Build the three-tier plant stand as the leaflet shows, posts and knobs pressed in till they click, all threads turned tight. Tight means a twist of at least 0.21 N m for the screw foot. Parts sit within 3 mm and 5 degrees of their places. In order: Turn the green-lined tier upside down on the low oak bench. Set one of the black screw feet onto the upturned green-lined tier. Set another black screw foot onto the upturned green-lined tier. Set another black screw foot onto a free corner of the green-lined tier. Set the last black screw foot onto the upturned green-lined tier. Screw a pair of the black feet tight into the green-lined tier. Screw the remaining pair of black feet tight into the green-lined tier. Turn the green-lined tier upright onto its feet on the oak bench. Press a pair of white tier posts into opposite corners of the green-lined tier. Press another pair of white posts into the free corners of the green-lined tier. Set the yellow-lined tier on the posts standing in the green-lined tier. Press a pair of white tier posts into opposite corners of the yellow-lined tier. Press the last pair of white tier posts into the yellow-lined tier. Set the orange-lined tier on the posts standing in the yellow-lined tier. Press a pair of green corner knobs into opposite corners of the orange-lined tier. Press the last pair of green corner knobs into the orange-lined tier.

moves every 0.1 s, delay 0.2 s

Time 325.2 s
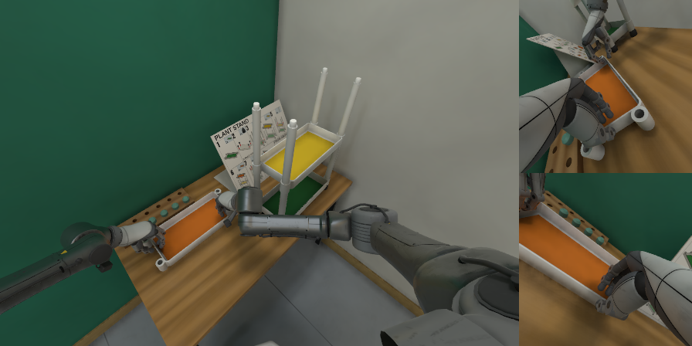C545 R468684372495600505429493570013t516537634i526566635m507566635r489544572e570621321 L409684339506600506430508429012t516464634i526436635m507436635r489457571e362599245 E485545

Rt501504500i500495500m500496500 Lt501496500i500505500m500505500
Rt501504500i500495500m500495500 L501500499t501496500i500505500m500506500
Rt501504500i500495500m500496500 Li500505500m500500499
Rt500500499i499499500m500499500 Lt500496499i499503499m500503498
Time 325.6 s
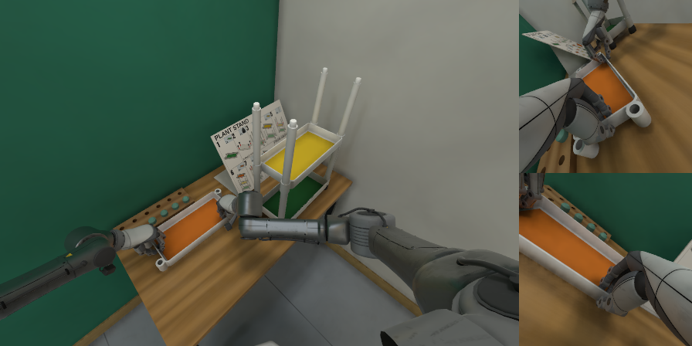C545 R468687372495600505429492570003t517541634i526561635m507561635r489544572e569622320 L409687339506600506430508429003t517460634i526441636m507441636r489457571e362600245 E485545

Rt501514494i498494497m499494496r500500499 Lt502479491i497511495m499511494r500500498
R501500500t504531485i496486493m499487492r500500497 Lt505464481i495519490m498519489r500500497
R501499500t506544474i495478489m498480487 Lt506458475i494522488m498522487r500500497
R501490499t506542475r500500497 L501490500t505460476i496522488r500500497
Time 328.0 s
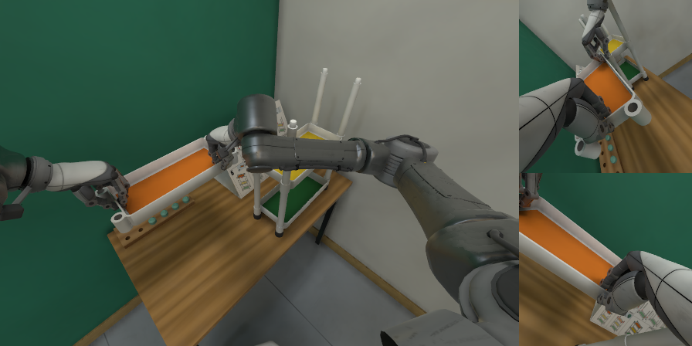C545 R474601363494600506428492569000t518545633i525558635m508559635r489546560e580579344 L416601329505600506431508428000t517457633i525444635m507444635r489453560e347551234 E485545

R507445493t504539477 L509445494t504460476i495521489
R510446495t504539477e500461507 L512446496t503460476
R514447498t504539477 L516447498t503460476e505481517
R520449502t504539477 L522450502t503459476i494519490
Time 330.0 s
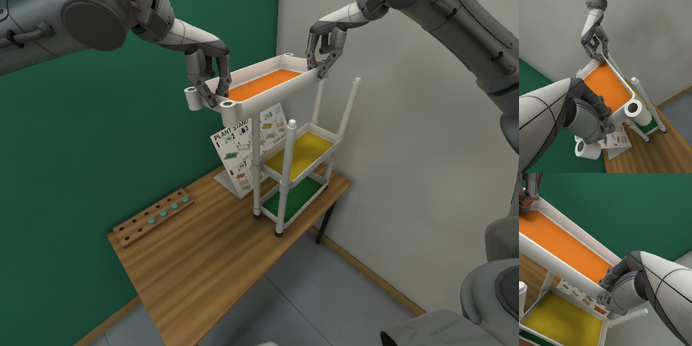C545 R540552392495600505427492568000t518545633i527558635m508559635r489546560e621549325 L482553357504600505432507427000t517458633i526444635m507444635r489453560e388532301 E485545

R545501523t504539477 L547502524t503459476
R541501521t504539477 L543502523t503459476
R536502518t504539477 L538503520t503459476i495519490
R523506512t504539477 L525507513t503459476
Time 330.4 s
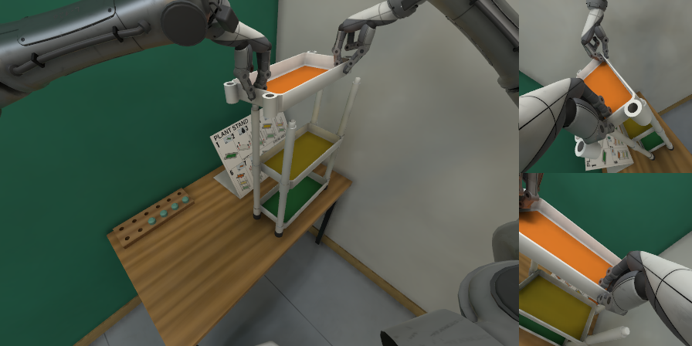C545 R556553402494600505426493567000t518545633i527558635m508559635r489546560e623549322 L499554366505600505433507426000t517458633i526444635m507444635r489453560e402532309 E485545

R510511505t504539477 L512511506t503459476
R501509500t504539477 L503510501t503459476i496520490
R498504498t504539477 Lt503459476
Rt504539477 Lt503459476
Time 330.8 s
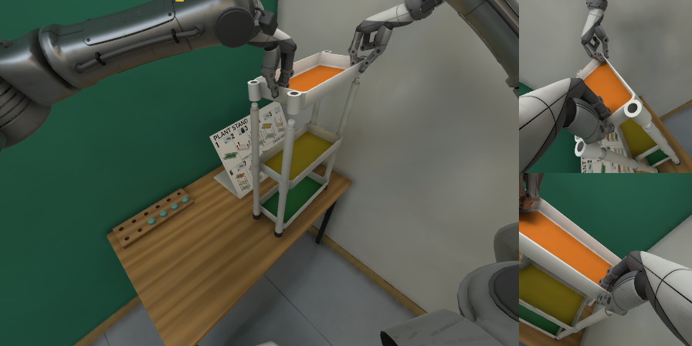C545 R567557408494600505427493567000t518545633i527558635m508559635r489546560e624550321 L510558372505600505433507426000t517458633i524444635m507444635r489453560e412534313 E485545

Rt504539478 Lt503459476i495519491
Rt504539478 Lt503459476i494518491
R498500498501500501500t504539477 L500500500501500501500t503459476i495519490
R498501498503500503500t504539477 L499501499503500502500t503459476e502496500
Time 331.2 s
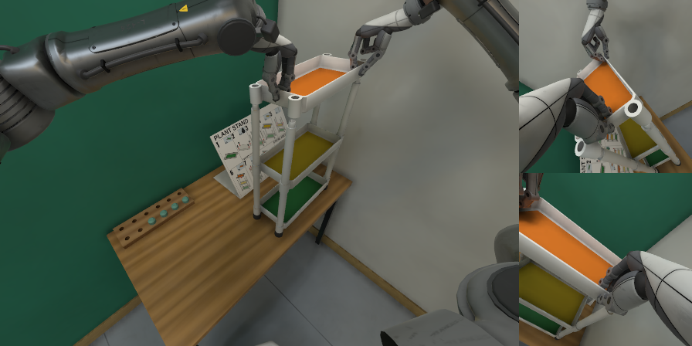C545 R567558408495600505427493567000t518545633i527558635m508559635r489546560e625550321 L510558372505600506433508426000t517458633i525444635m507444635r489453560e412534313 E485545

R498502497504500503500t504539477 L499501499504500503500t503459476i494517491
R498502496504500503500t504539477 L500500499504500503500t503459476i495519490
R499502497503500503500t504539477 L500500499504500503500t503459476
R498502498503500503500t504539477 L500501499503501502500t503459476i495518491
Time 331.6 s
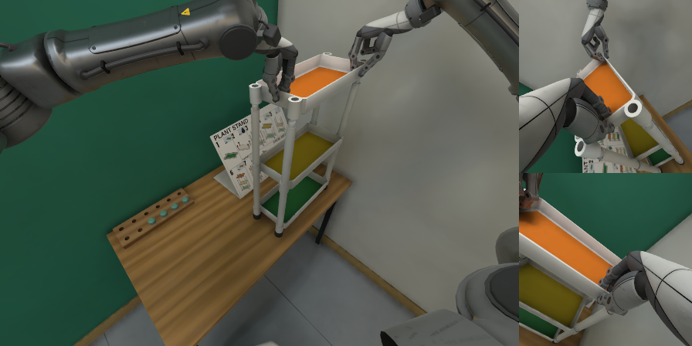C545 R567559408492599509427488567000t518545633i527558635m508558634r489546560e627552318 L510559372502600509433508426000t517458633i525444635m507444635r489453560e413532313 E485545

R498501498502500502500t504539477 L499500499502501501500t503459476
Rt505539477 L499500499t503459476
Rt505539477 Lt502459476i496519490
Rt505539477 Lt502459476
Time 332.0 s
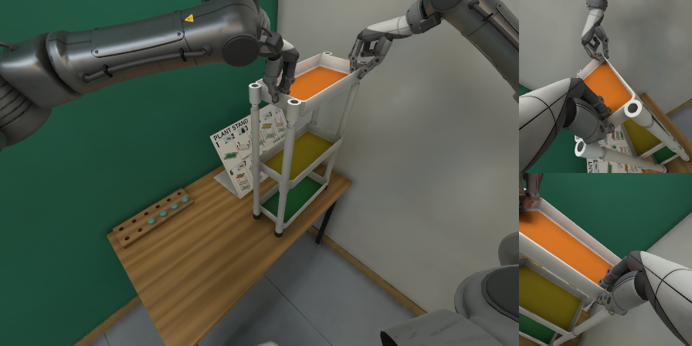C545 R567560407489599512428484567000t518545633i527558635m508558634r489546560e628553316 L510559372499599512432509427000t517458633i525444635m507444635r489453560e412532313 E485545

Rt505539477 Lt502459476
R498500498t505539477 L500501499t502459476i496520490
R498502498t505539477 L499504499t502459476
R498504498t505539477 L499506499t502459476i496519491
R498505498t505539477 L499507500t502459476i495517492
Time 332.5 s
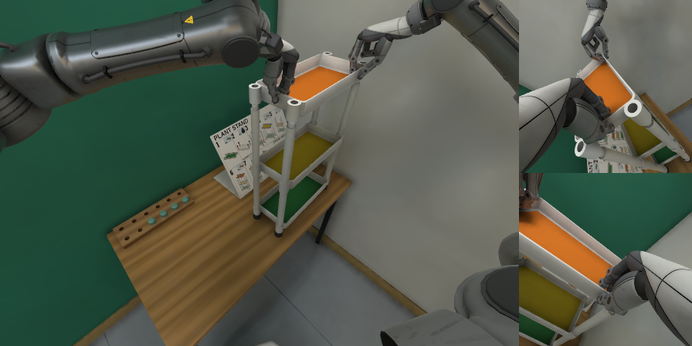C545 R567560407489599512428484567000t518545633i527558635m508558634r489546560e628553316 L510560372499599512432509427000t517458633i526444635m507444635r489453560e412533313 E485545

R498506498501500500500t505539477i493480489 L500506499501500500500t502459476
R498506498t505539477 L500506499t502459476i496520490
R498505498t505539477 L499506499t502459476i499523488
R498505498t505539478 L499505500t501459476
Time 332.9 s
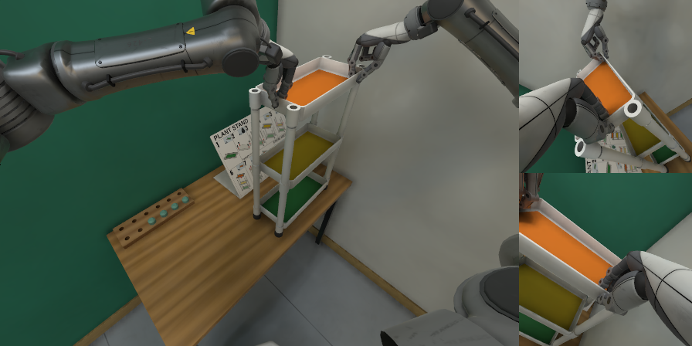C545 R567563407489599513428484567000t518545633i527558635m508558634r489546560e629554315 L510563372499599513432509427000t517458633i520444635m507444635r489453560e412535313 E485545

Rt505539478 L499503500t501459476i496518490
Rt505539478 Lt501459476i495516492
R498500499t505539477 Lt501459476
Rt505539477 Lt501459476i494515493
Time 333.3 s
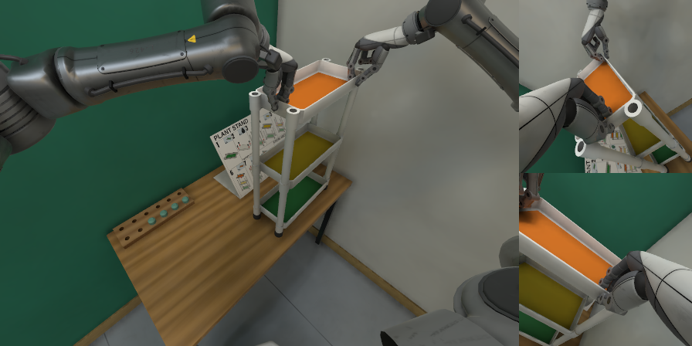C545 R567564407489599513428484567000t518545633i527558635m508558634r489546560e629555315 L510564372499599513432509427000t517458633i527445635m507444635r489453560e412536314 E485545

R498501499t504534482i494482491m497482489 Lt501464481i493512495m498518489
Rt501515494i497492497m499492496 Lt499484494i498505498m499508496
R498501499499501500500t500499500i499500500m499500500 L499502500500501500500t500501500i503501500m500501500
Ri499501500m499501500 Li502500500m501500500
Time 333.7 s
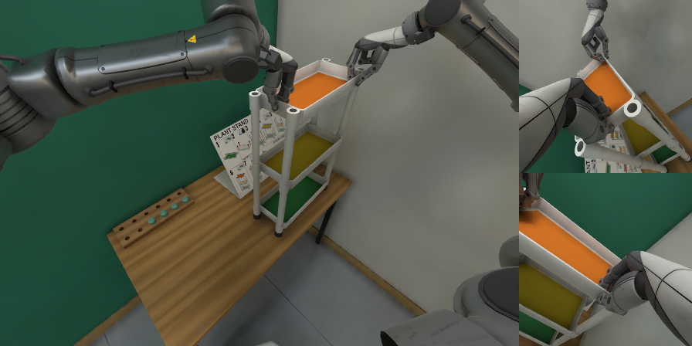C545 R567564408489599513428483567000t518544633i528558635m508559635r489546560e629555316 L510564372500599513432509427000t517458633i527444635m507444635r489453560e412536314 E485545

R498501499500499500500 L499502500500499500500t500501500i501499500m500499500
R499500499t500500499i501501500m500501500 Li501499499m500499499
Rt500499500i501502500m500502500 L499499499t500501499i501498499m500497499
R499490498t499494500i500507500m500506500r500499502 L499490498t499504500i501493500m500493500r500501502
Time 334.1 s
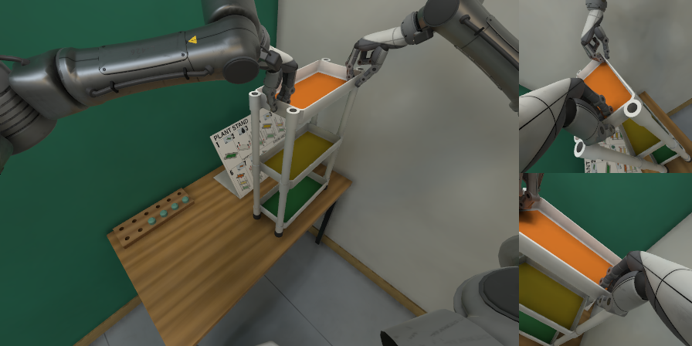C545 R566565408489599512427484567002t517542634i527560635m507560635r489546560e629555316 L510565372499599513432509427002t517461634i529443635m507443635r489453560e412536314 E485545

R499479498t498489500i499510500m500509500r500499506 L498480498t499509500i499490501m500489501r500501505
R495469500500501500500t498491500i499507500r500499507 L493473499i499490501m500490501r500501506
R489465502499501499500i499503500r500499506 L485472500t499504500i497494500r500501506
R478463507497502498500r500499505 L480478501t500500501i497497500r500501505
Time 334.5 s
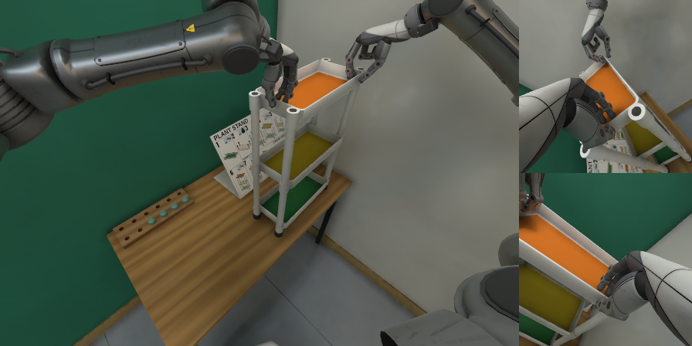C545 R566558408489599512428484567020t516533634i527569635m507569635r489545565e627552317 L509559372499599513432509427020t515469634i529433635m507432636r489454565e412532313 E485545

R467462512496503497500r500499504 L479487501r500502504
R459461515496504496500m499500500r500499503 L485494500t500499500r500501503
R458460515496504496500
R461461513496504496500
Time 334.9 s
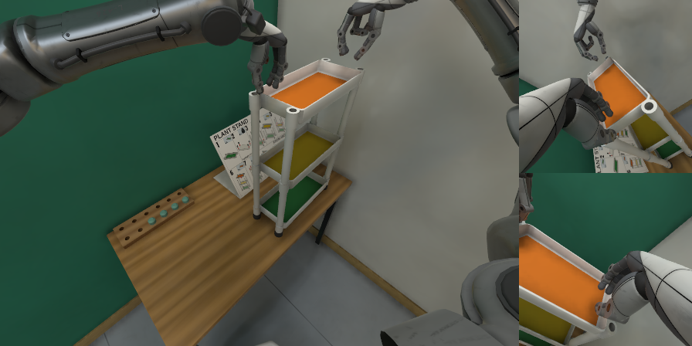C545 R555543412493600507430490570022t515531634i526569635m507570635r489544571e614545330 L502553373500599513432509427022t515469635i526430635m507430636r489456570e407530311 E485545

R466465511497504497500 L501499498
R473472508498503497500 L500499498
R480480506498502498500
R489489503
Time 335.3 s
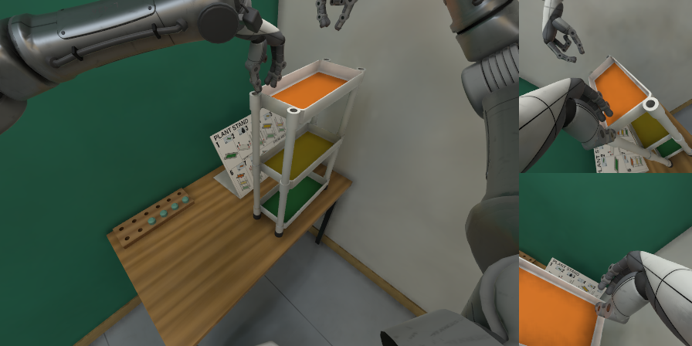C545 R541530417498600502433497574022t515531634i526569635m506570635r489543571e596534340 L502553373499599513432509427022t515468634i526430635m507430636r489456571e408529311 E485545

R495495500
hold
hold
hold
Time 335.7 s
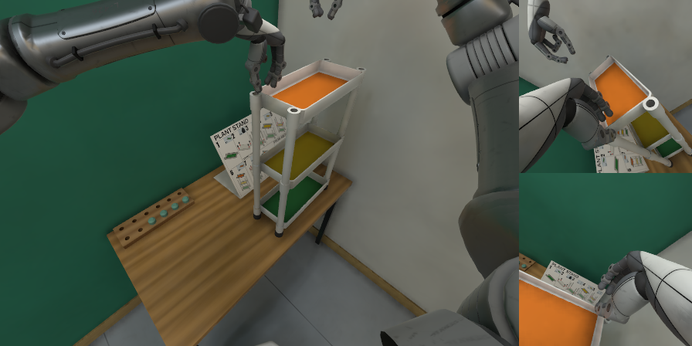C545 R538527418499600500434499575022t515531634i526569635m506570635r489543571e592531342 L502553373499599513432509427022t515468634i526430635m507430636r489456571e408529311 E485545

R499499498
L498499498
R498499497 L497499498
hold
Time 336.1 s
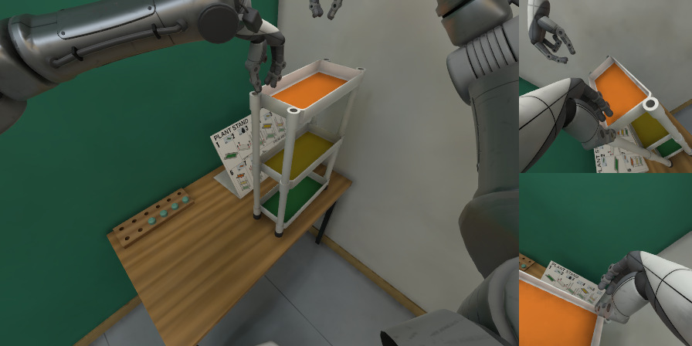C545 R538527418499600501434499575022t515531634i526569635m506570635r489543571e592531342 L502553373499599513432509427022t515468634i526430635m507430636r489456571e408529311 E485545

R498499497 L498499498
hold
hold
hold
B497507500
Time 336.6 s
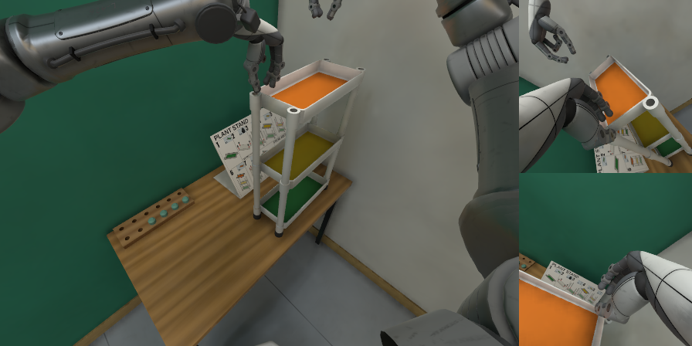C545 R538527418499600501434499575022t515531634i526569635m506570635r489543571e592531342 L501553373499599513432509427022t515468634i526430635m507430636r489456571e407529310 E485545

B492519499
B487533498
B483544498
B479553498
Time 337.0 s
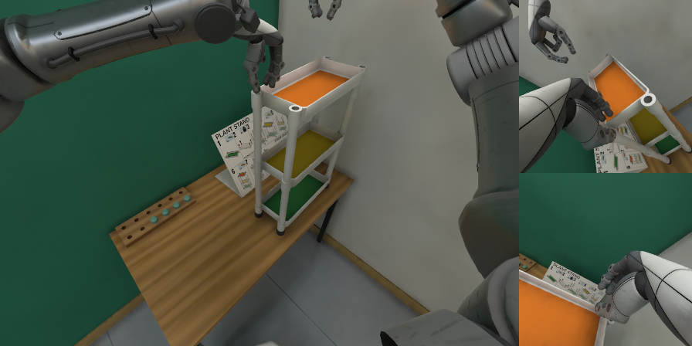C546 R537528417498600500434499575022t515531634i526569635m506570635r489543571e590531340 L501553372499599513432509427022t515468634i526430635m507430636r489456571e405529309 E485545

B477558498
B476560498
B477556498
B480550498
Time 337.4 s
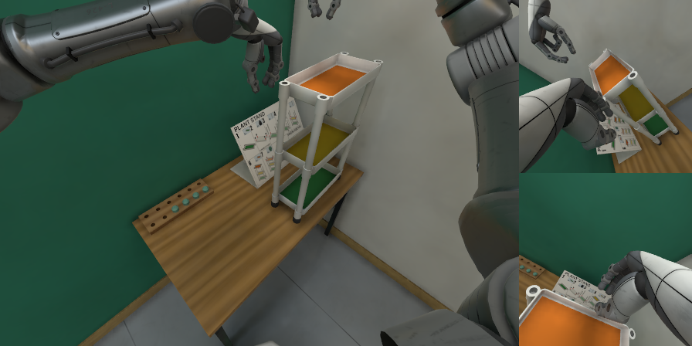C545 R538527418499600501434499575022t515531634i526569635m506570635r489543571e593531342 L501552373500599513432509427022t515468634i526430635m507430636r489456571e407529311 E485545

B484540498
B489529499
B494515500
hold
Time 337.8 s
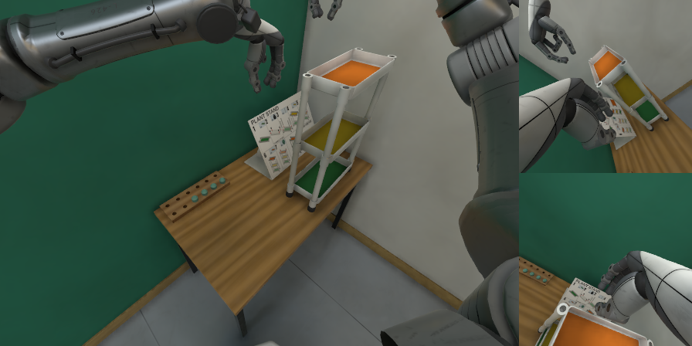C545 R538527418499600501434499575022t515531634i526569635m506570635r489543571e593531343 L502552373500599513432510427022t515468634i526430635m507430636r489456571e409530312 E485545

hold
hold
hold
hold
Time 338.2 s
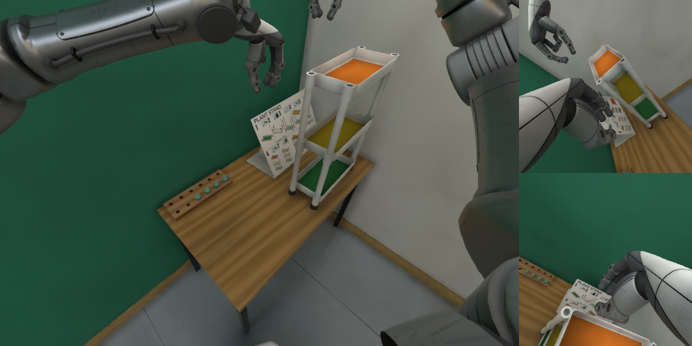C545 R538527418499600500434499575022t515531634i526569635m506570635r489543571e592531341 L501553373499599513432509427022t515468634i526430635m507430636r489456571e407529310 E485545

hold
hold
hold
hold
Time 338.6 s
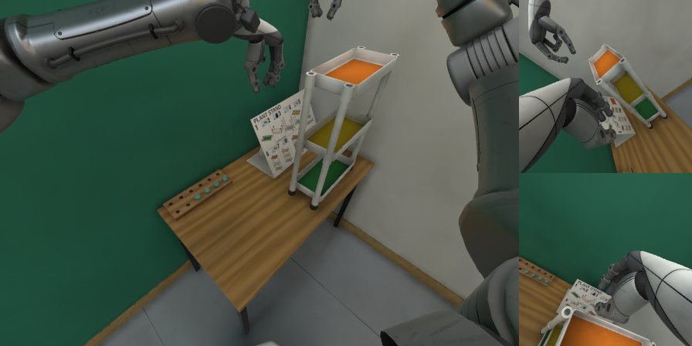C545 R538527418499600501434499575022t515531634i526569635m506570635r489543571e593531342 L501553373500599513432509427022t515468634i526430635m507430636r489456571e407529311 E485545

hold
R498499497 L498500498
R498504497e497506502 L498504498e501507501
R499512498e497513502 L499512498e501515501
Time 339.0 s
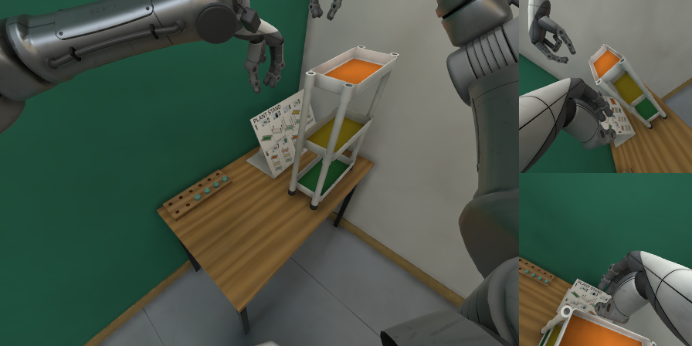C545 R538527418499600501434499575022t515531634i526569635m506570635r489543571e592531341 L501553373499599513432509427022t515468634i526430635m507430636r489456571e407530310 E485545

R500520499e497520501 L500521499e501522501
R500526499e498525501 L500527499e501527501
R499527499e498527501 L499527499e501528501
R498525498e497526502 L499524498e501527501
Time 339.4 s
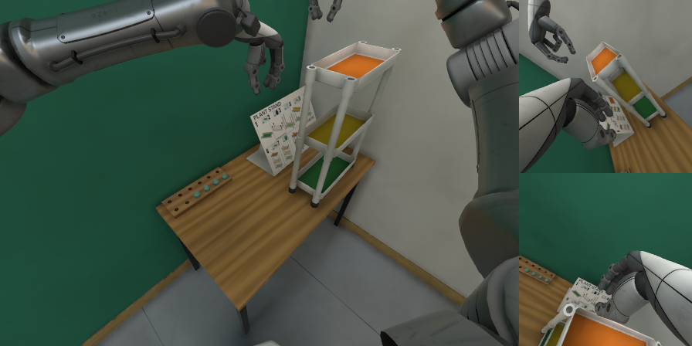C545 R538528418499600501434499575022t515531634i526569635m506570635r489543571e593532341 L501554373499599513432509427022t515468634i526430635m507430636r489456571e407530311 E485545

R499522498e497524502 L499521498e501525501
R499519498e497521502 L499519498e501522501
R499516498e496518502 L499516498e501519501
R499515498e496517501 L499516499e501518500
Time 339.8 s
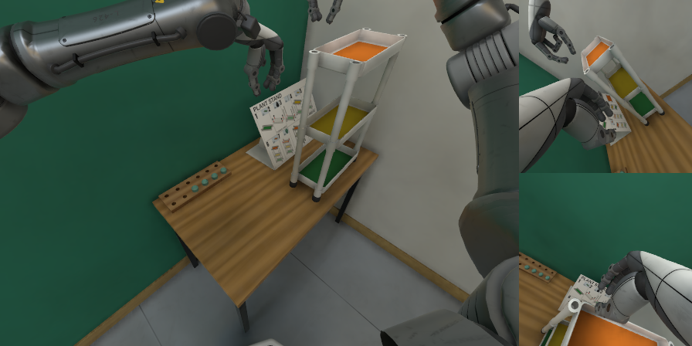C545 R538529418499600501434499575022t515531634i526569635m506570635r489543571e593533342 L501555373499599513432509427022t515468634i526430635m507430636r489456571e407531311 E485545

R499516498e496518501 L499517499e502520500
R500513498e494517502 L499514499e502519500
R499506498
hold
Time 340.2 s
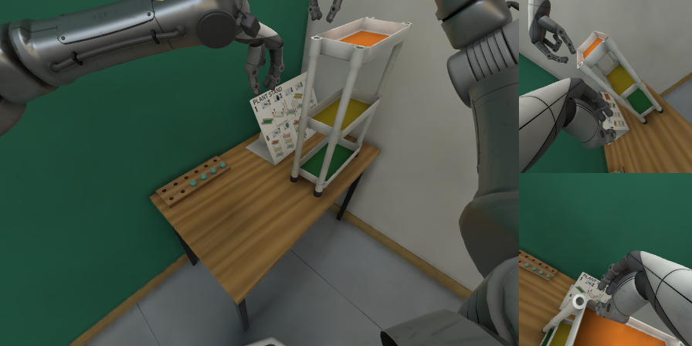C545 R538528418499600501434499575022t515531634i526569635m506570635r489543571e593531342 L501554373499599513432509427022t515468634i526430635m507430636r489456571e407529311 E485545

hold
hold
hold
R489503499t500498500i499504500m500503500 L492508502501499498500t500502500i500498500m499498500
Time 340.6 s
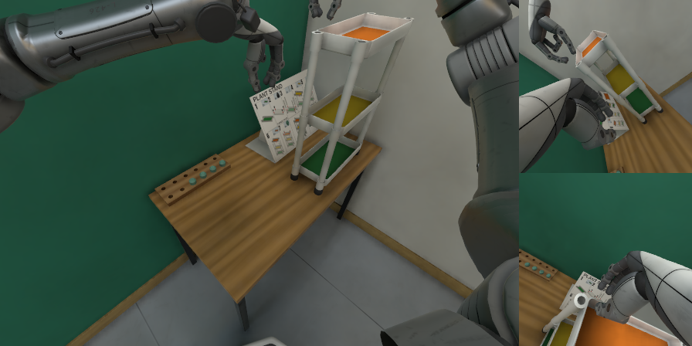C545 R538527418499600501434499575022t515531634i526569635m506570635r489543571e592531342 L501552373499599513432509427022t515468634i526430635m507430636r489456571e407529311 E485545

R478506499t499495500i499506500m500506500 L483516505501497496500t499505500i500495500m499495500
R463510499 L472526510502495494500t499505500i500495500m500495500
R454513498 L465532514502494493500
R448516498 L462538515503494492500
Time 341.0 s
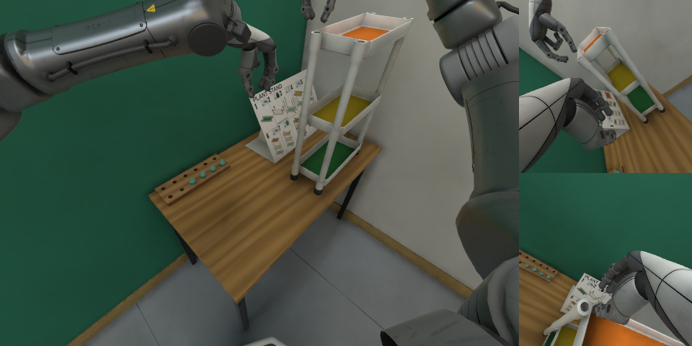C545 R530529418499600501434499575032t515527634i525574635m506575635r489543571e588533344 L496558376503599515436513425030t515472634i526426635m507426636r489456571e401536309 E485545

R446517498 L460539516503493492500t500501500
R445518498 L460540516503493492500
R445518498501500499500 L459541516503493492500
R446520498 L459542516503492492500
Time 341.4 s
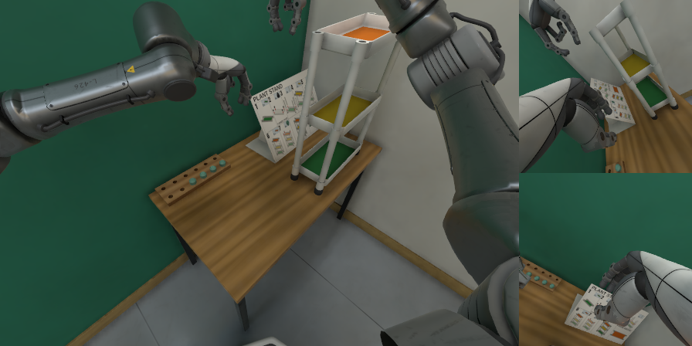C545 R509537417499600500434499575033t515526634i525575635m506576635r489543571e578537348 L480574382513597519445523420033t515474634i526425635m507425636r489456571e389553303 E485545

R446522498500499500500 L460542516503491492500
R449527498500499500500e466510506 L462543515501491494500
R453531499501499500500 L464544513500490496500
R458536499501498500500 L466545512498488498500e495528487
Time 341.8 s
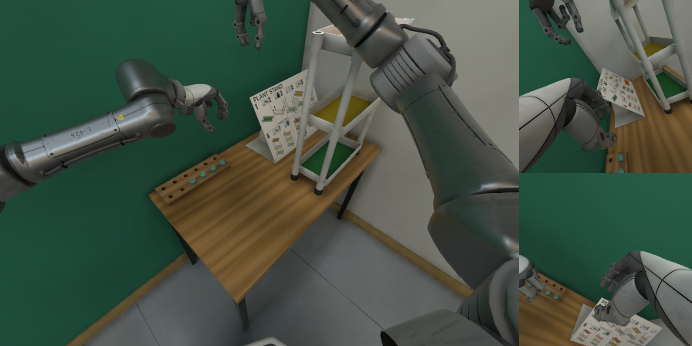C545 R487546417500600500433500574033t515526634i525575635m506576635r489543571e564540350 L465592389520595524458531415033t515474634i526425635m507425636r489456571e381569294 E485545

R461541498500497500500 L468547511496487499500
R465545499500497500500 L470548510494486501500
R469547499500497501500 L472550509493485503500
R476551499501497501500 L475550508491485505500
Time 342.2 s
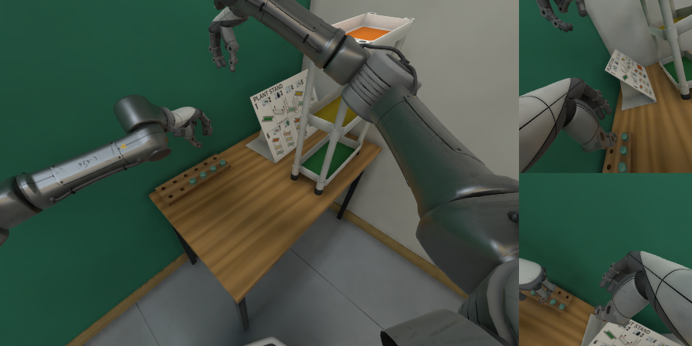C545 R471562417501600500430500572033t515526634i525575635m506576635r489543571e554548351 L451611394518596522474527407033t515474634i526425635m507425636r489456571e380580290 E485545

R481553498501496501500 L476550507490484506500
R485554499500496500500 L477549506489484507500e519513509
R488555499500496500500 L478548505489484507500e521511510
R489555499500495500500 L481545505490486506500e522510511
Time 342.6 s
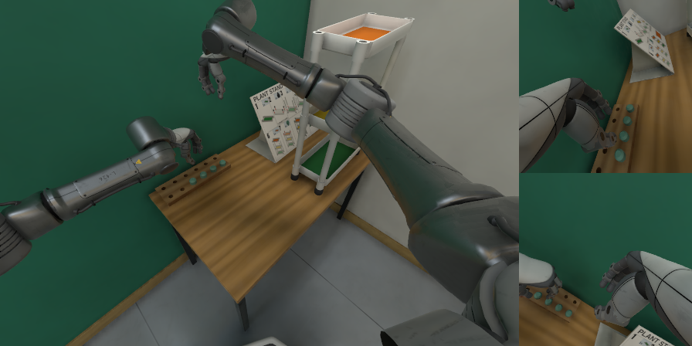C545 R462584417501600500427500568033t515526634i525575635m506576635r489543571e549560350 L440632397508599511494512401033t515474634i526425635m507425636r489456571e386588291 E485545

R491556499500496501500 L484540504492488505500e522511510
R490556499500496501500 L491531502495493503500e517510507
R490555499500496500500 L496522500498497502500
R490555498501495500500 L500512499500499501500
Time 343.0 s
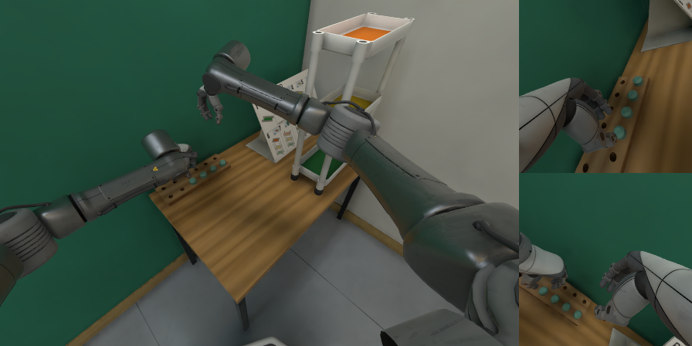C545 R457608417500600500423500564033t515526634i525575635m506576635r489543571e546572348 L432650398501600500510500400033t515474634i526425635m507425636r489456571e393592293 E485545

R490555498501496500500e483522491
R491556498500496500500e480518491
R490554499500496501500e475518489
R491550499501496501500
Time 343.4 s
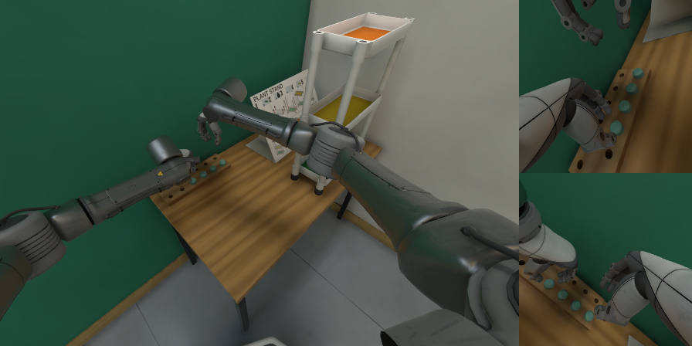C545 R453631417501600500419501559033t515526634i525575635m506576635r489543571e540581345 L432653398500600500511500401033t515474634i526425635m507425636r489456571e394593294 E485545

R493544498501497500500
R497533498
R499522499
R501510499
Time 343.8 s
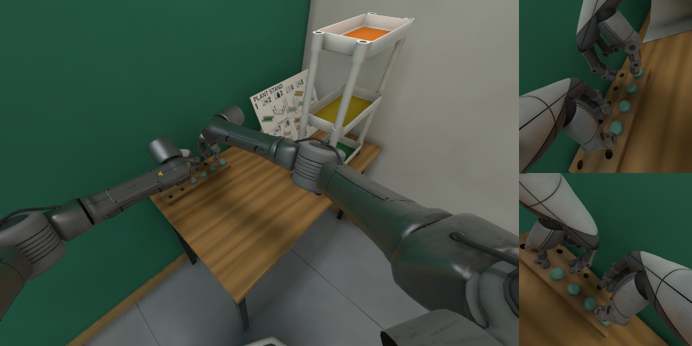C545 R450650416501600500416501555033t515526634i525575635m506576635r489543571e531587340 L432653398500600500511500401033t515474634i526425635m507425636r489456571e394593293 E485545

hold
hold
hold
hold
hold
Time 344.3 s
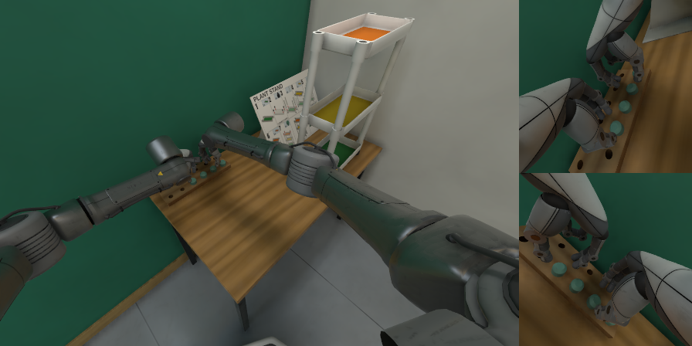C545 R450653417501600500417500555033t515526634i525575635m506576635r489543571e530588339 L432653398500600500511500401033t515474634i526425635m507425636r489456571e394593294 E485545

L501499500
R502498498 L502499500
hold
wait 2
R501503498 L501506499t500499500i500502500m500503499
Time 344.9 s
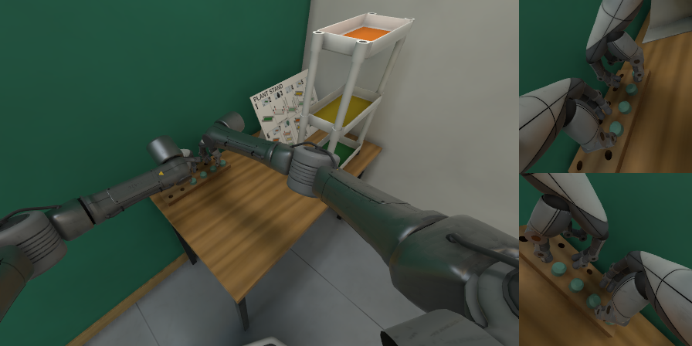C545 R450653417501600500417500555033t515526634i525575635m506576635r489543571e530589339 L433653398500600500511500401033t515474634i526425635m507425636r489456571e394593294 E485545

R501509497500499501500m500499500 L501514498t501495500i500505500m500506499
R501513497t501504500i500496500m500496500 L501518498
R500513497 L501515499501500501500t501496500i500505500m500505500
R500510497m500496500 L500508499t501497500i500505500m500504500
R500507497500500500500t500503500i500496500m500496500 Lt500501500i500505500m500501500
